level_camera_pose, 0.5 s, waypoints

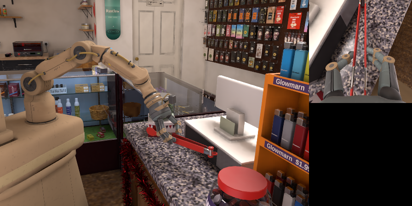R 69 341 781, 50 76 -42, -68 5 -74, 23, tips 0 -20 121, 10 18 122, -10 18 122. Camera 423, 0 28 96, 100 -1 0
R517585445550576458432505426023t500500500i500500500m500500500

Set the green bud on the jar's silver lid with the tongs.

R521548467558571460437508423008t500507498i500493498m500493498
